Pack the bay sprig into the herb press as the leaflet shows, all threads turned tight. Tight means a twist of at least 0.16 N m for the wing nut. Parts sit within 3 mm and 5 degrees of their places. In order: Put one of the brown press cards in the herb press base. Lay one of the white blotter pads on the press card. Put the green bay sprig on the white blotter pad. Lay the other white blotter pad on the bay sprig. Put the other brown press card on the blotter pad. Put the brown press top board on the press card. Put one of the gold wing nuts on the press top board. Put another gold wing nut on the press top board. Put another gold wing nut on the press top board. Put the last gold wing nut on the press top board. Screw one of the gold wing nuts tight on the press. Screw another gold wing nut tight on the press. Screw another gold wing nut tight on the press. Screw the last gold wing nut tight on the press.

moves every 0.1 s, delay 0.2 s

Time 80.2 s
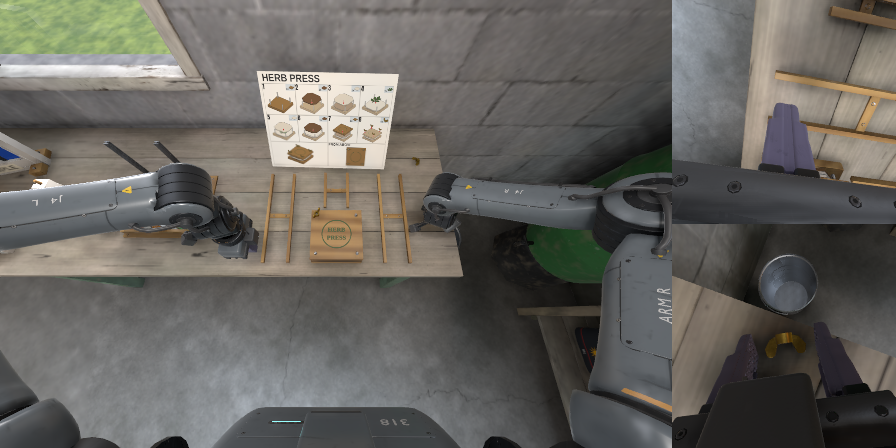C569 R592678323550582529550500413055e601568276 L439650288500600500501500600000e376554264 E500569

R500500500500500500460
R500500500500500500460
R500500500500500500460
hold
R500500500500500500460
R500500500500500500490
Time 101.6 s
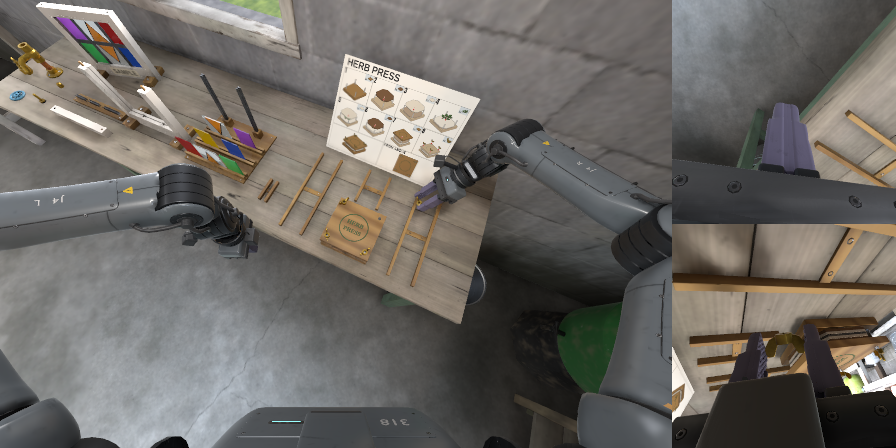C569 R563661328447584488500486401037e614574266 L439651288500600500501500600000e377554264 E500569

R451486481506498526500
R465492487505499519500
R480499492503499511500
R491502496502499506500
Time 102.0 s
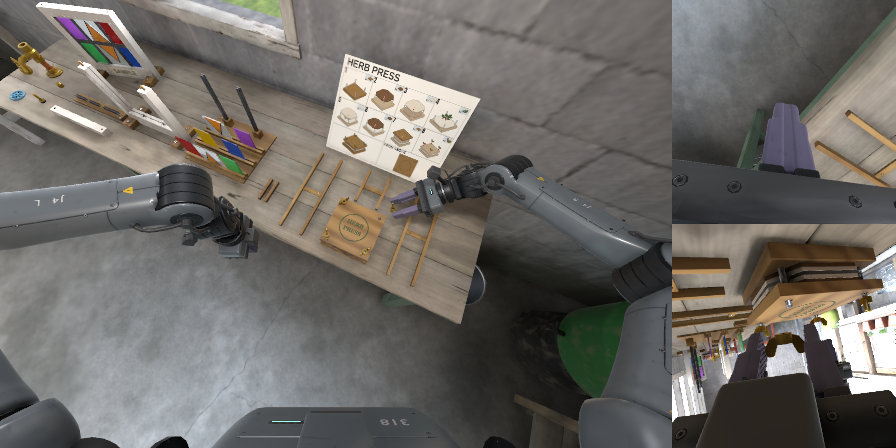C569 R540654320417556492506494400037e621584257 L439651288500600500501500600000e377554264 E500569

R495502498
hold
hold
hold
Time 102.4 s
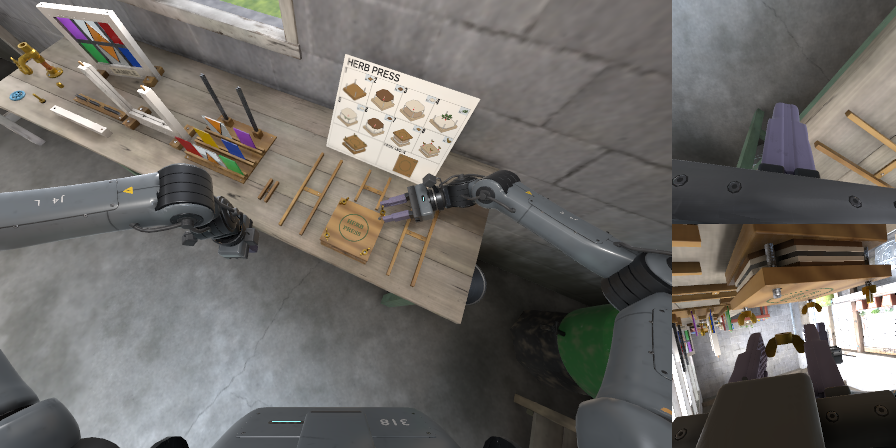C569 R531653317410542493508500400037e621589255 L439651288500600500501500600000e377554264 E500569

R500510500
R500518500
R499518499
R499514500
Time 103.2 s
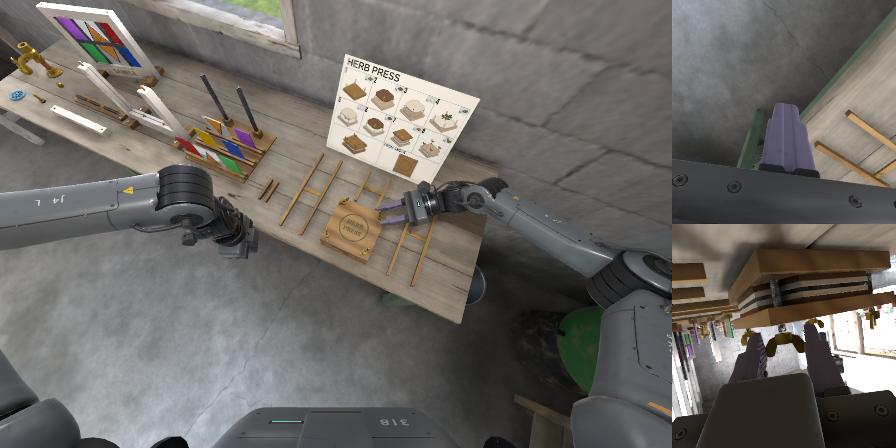C569 R531662317410542493508500400037e618592256 L439651288500600500501500600000e377554264 E500569

hold
hold
R500503500500501499518
hold
hold
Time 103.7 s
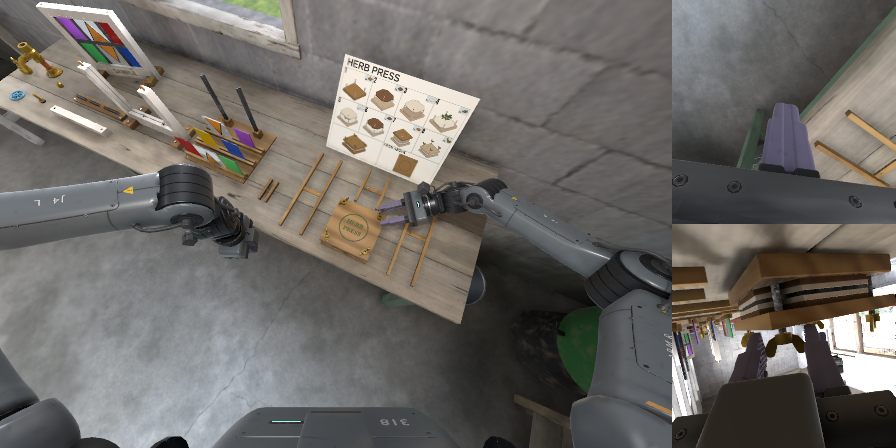C569 R531662317409542493508500400037e618592256 L440651288500600500501500600000e377554264 E500569

hold
R501500500500500500500
R505493500
R509485500499500499500 L501500500500500500540
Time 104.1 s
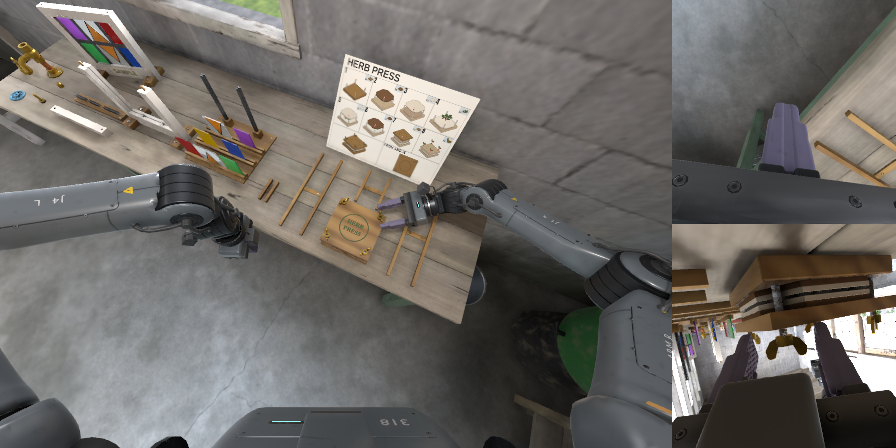C569 R531662317410542493507500400055e618593256 L439651288500600500501500600000e377554264 E500569

R512479500496501496500 L508501503499502498540
R513479500491502492500 L518502506497504496540
R508488499484505485500 L534504511495507493540
R502497498478507478460 L548505516494510489540
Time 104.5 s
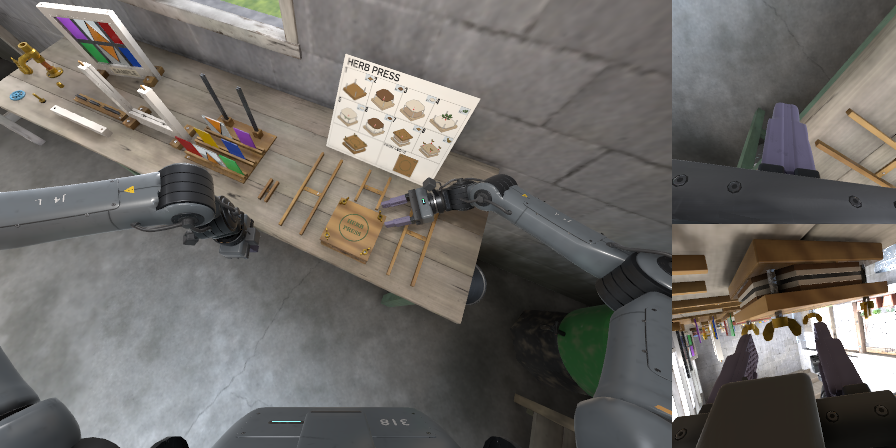C569 R534657317411544493507497400055e621589255 L441651289501600499502501600000e377554265 E500569

R500502496478509474460 L554505518494511486540e526509521
R500502496481512471460 L555505518494510484540e527510519
R502503496485514469500 L557505518495510482529
R502502497489514469460 L557505518495510481500
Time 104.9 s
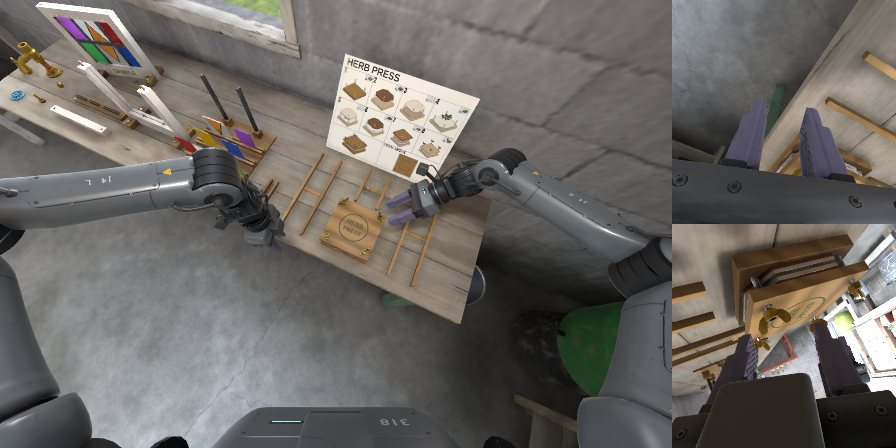C569 R536654316426566486491469405055e618581260 L460653295515598489516508598041e387557273 E500569

R502502498494516469464 L556504518496509480500
R502501499499517469500e477479521 L556504518496508479500
R502501500504517470500e473471523 L556503518497507478500
R503501500507516472500e469465522 L553504517498505478500
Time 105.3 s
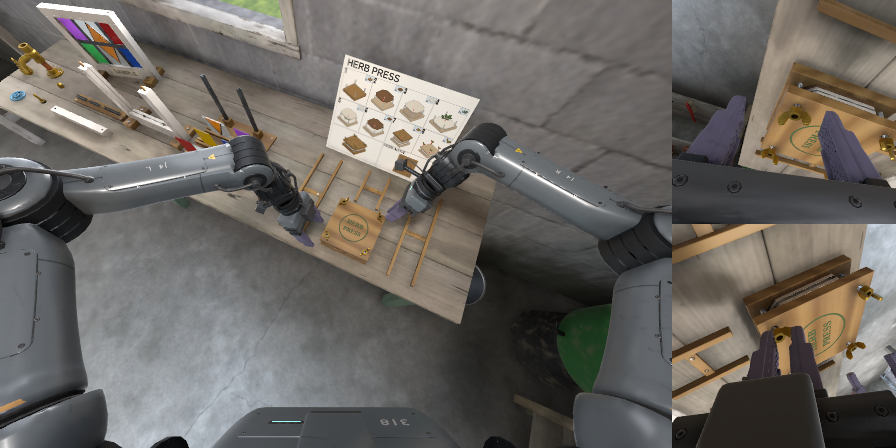C569 R537656314460590485454466418008e610575269 L485655303539589477533509594070e399566280 E500569

R502504500507513480500e473474516 L538510513499503484500
R501509500505508489500e481485510 L522517508500501491500
R501513499502503495500e488494506 L510518503500500495500
R500511500e494499503 L503514501
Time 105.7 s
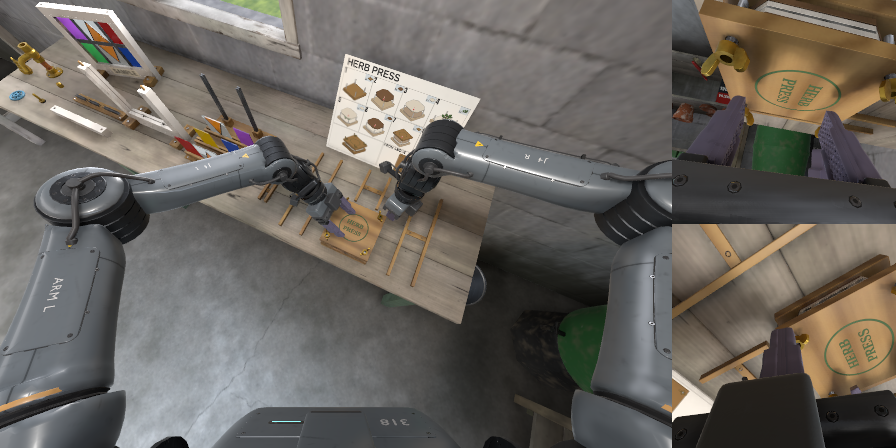C569 R538655314493600497430493429000e599562277 L505657309560574470542502591070e410576284 E500569

R500507500e498500501 L499509501
hold
R500500500
hold
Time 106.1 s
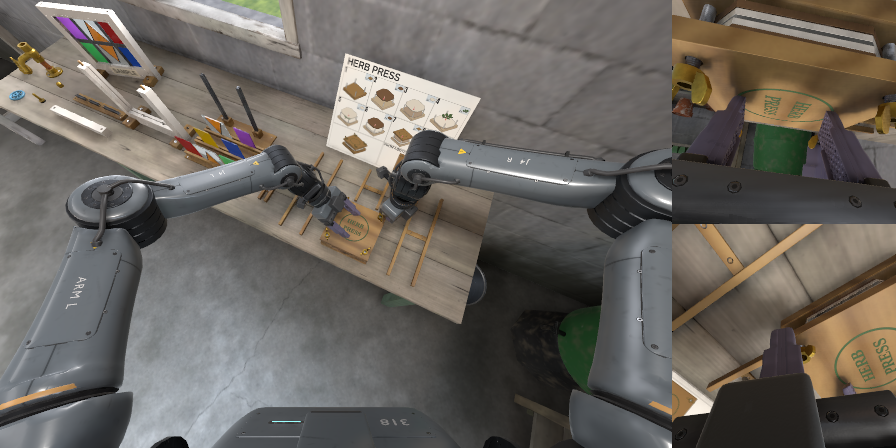C569 R539660314500600500426500433000e595560279 L509663310564570469543500590070e413581284 E500569

hold
hold
R489500490
R479500481
R480500486
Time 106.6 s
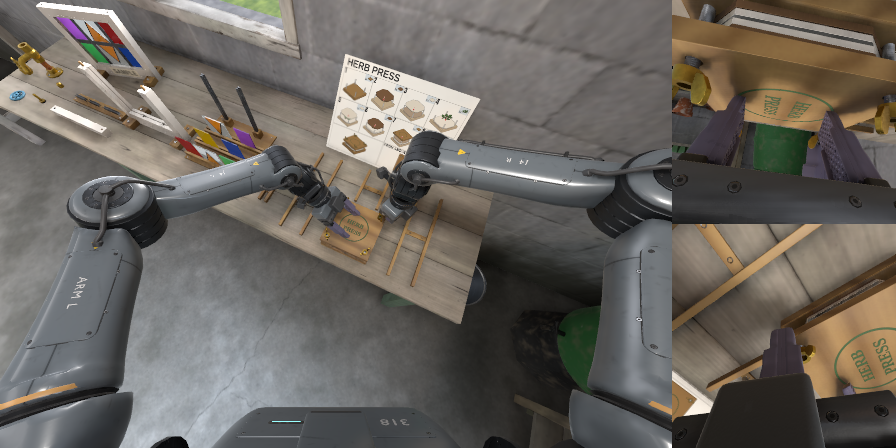C569 R539661314500600500426500432000e595560279 L509663310564570469543500590070e413581284 E500569

R484500498
R480500514
R475500526
R481500525
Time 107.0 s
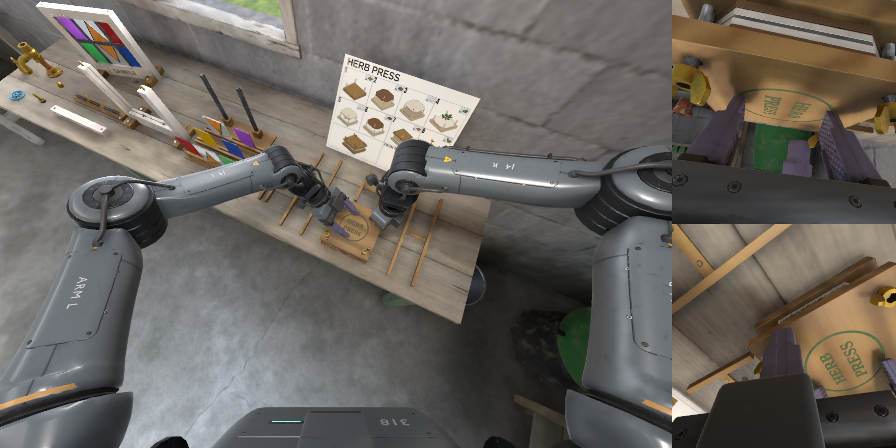C569 R531661310500600500426500432000e591561281 L509663311564570469543500590070e413581284 E500569

R496500517
R512500517
R522500520
R523500514
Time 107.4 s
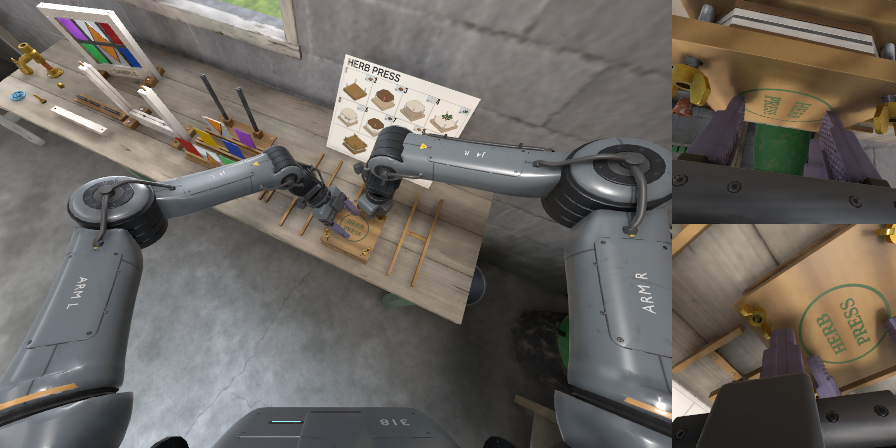C569 R524661318500600500426500432000e582562284 L509663311564570469543500590070e413581284 E500569

R518500503
R521500486
R525501474
R518501475
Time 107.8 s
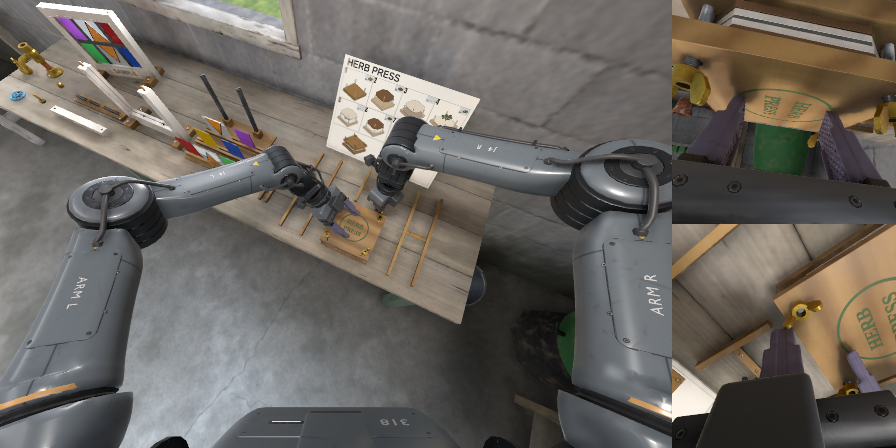C569 R531661324500600500426500432000e585562283 L509663311564570469543500590070e413581284 E500569

R504500481
R489500482
R480500479e490497504
R479500485499500500500e489499505
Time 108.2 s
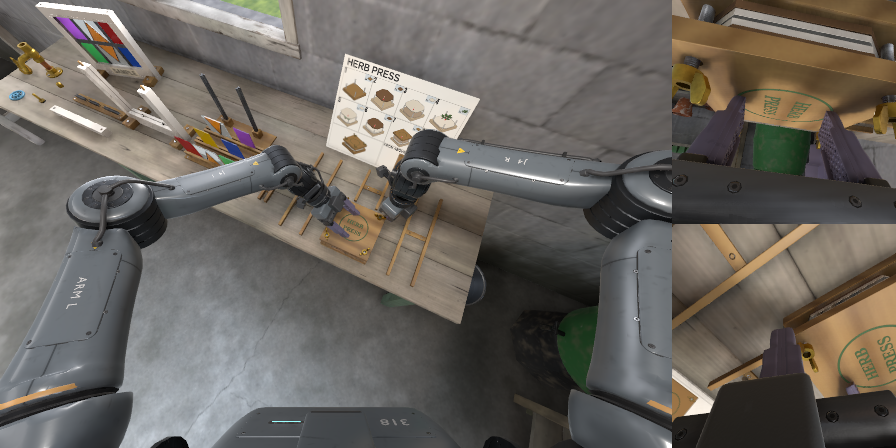C569 R539661315500600501426500433000e595561279 L509663311564570469543500590070e413581284 E500569

R482500497e487501506 Le500499500
R479500513
R475499526
R482500525
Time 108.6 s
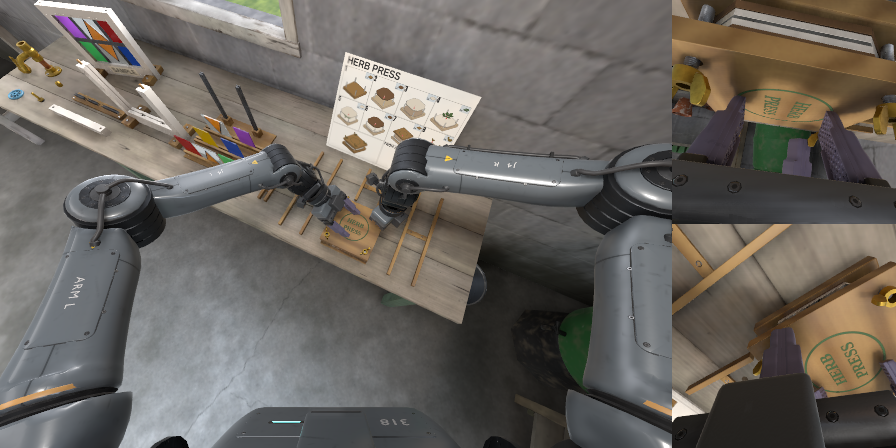C569 R531660309500600500426500433000e591561281 L509662311564570469543500590070e413580284 E500569

R496501517
R512501517
R521501520
R522501514
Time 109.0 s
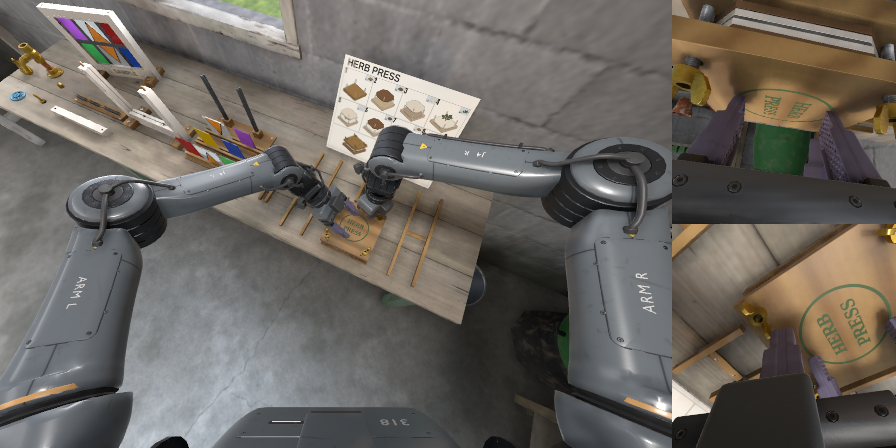C569 R524661319500600500426500433000e582562284 L509663311564570469543500590070e413580284 E500569

R517500503
R521500486
R526501474
R518501474
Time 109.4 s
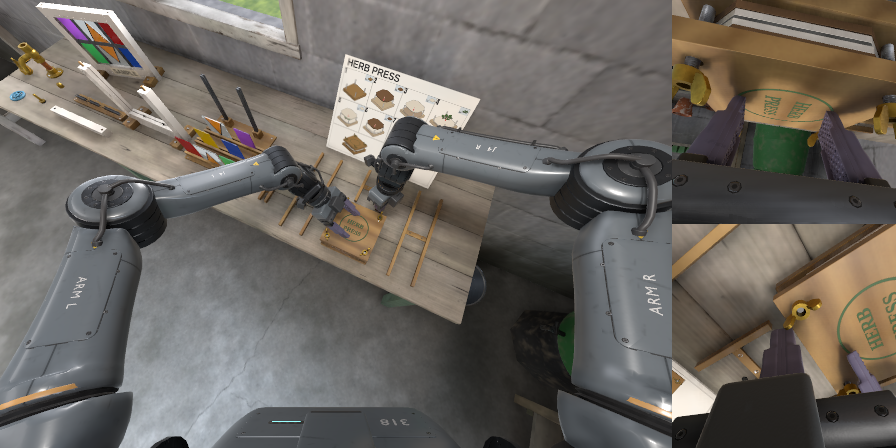C569 R531661324500600500426500433000e585562283 L509663311564570469543500590070e413580284 E500569

R504500481
R488500482
R480500479
R484500485
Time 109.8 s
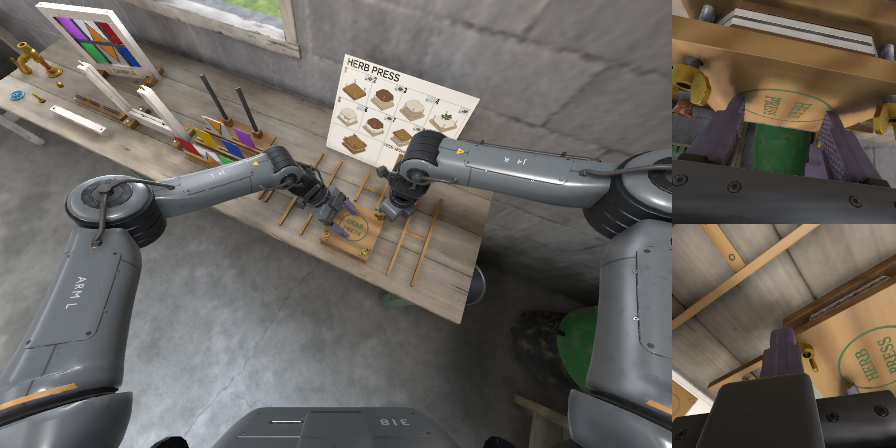C569 R539661316500600500426500433000e595561279 L509663311564570469543500590070e413580284 E500569

hold
hold
hold
R494501499
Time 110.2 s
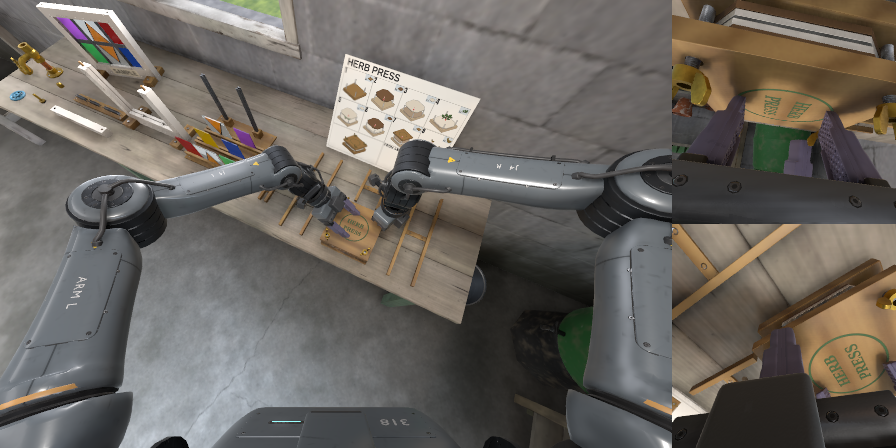C569 R533661309500600500426500433000e593562280 L509663311564570469543500590070e413580284 E500569

R488501502
R479500514e477498509
R475500526
R481500525
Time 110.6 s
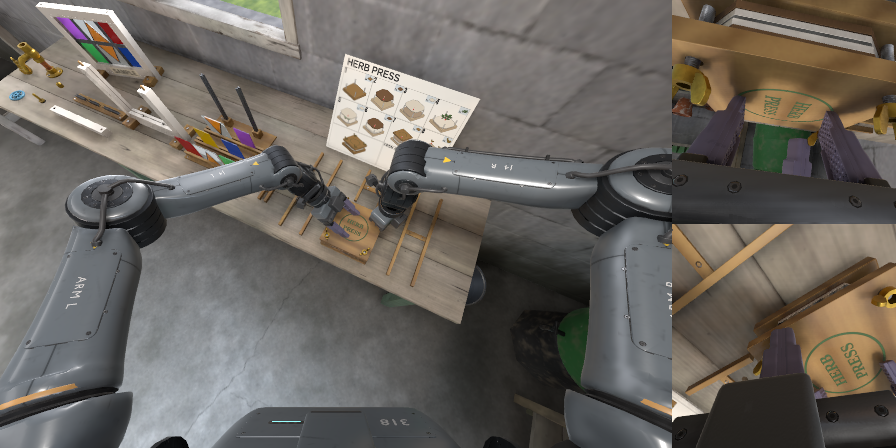C569 R531661310500600500426500433000e591562281 L509663311564570469543500590070e413580284 E500569

R495500517
R512500517
R521500521
R522500514
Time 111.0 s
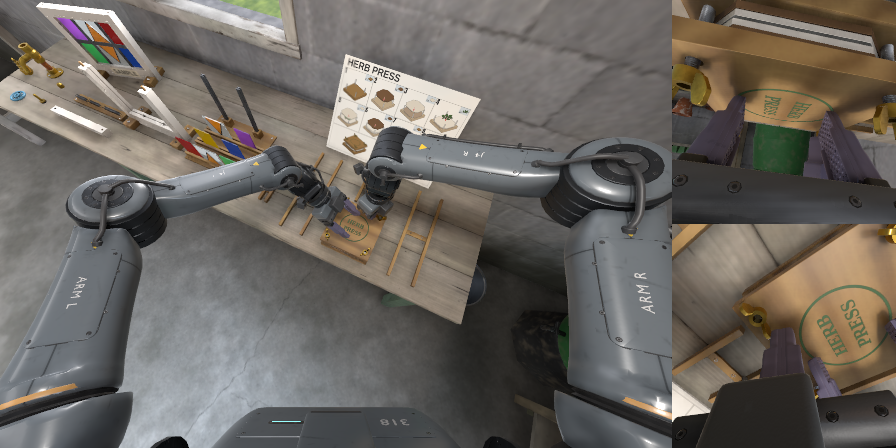C569 R524661319500600500426500433000e581562284 L509663311564570469543500590070e413580284 E500569

R517500502
R521501485
R525501473
R518501474
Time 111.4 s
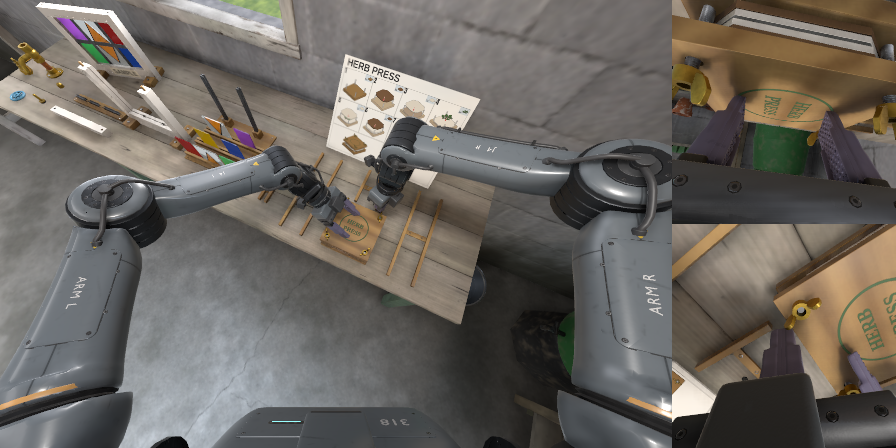C569 R531661324500600500426500433000e585562283 L509663311564570469543500590070e413580284 E500569

R504500482
R489500482
R479501479
R479501485
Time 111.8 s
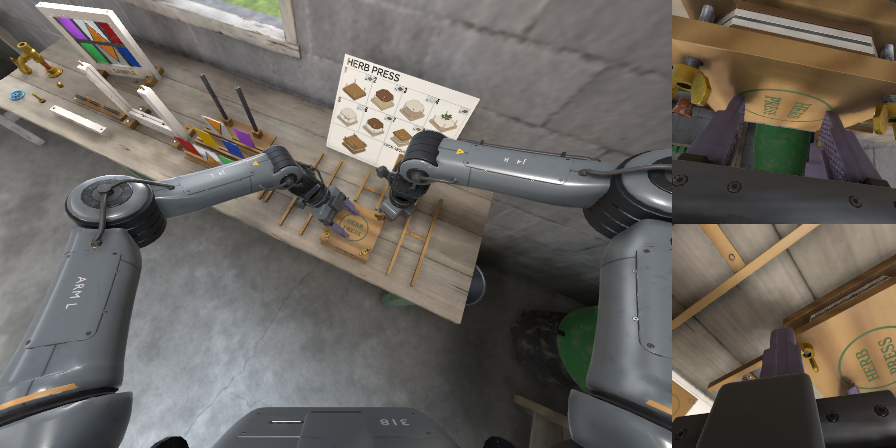C569 R539661315500600501426500433000e595561279 L509663311564570469543500590070e413580284 E500569

R482500496
R479500513
R475500525
R481500524
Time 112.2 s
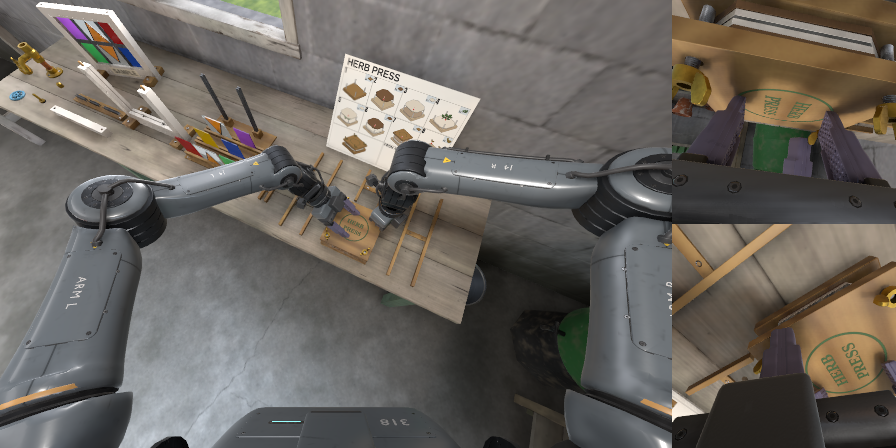C569 R532662309500600500426500433000e591562281 L509663311564570469543500590070e413580284 E500569

R496500517
R512501517e500496500
R521500520
R522500514
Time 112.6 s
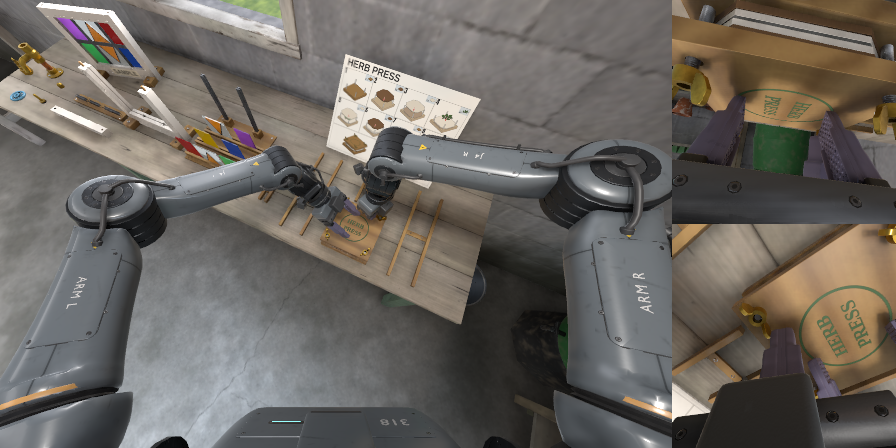C569 R524662318500600500426500433000e582563284 L509663311564570469543500590070e413580284 E500569

R518500503
R521501486
R526501474
R519501474
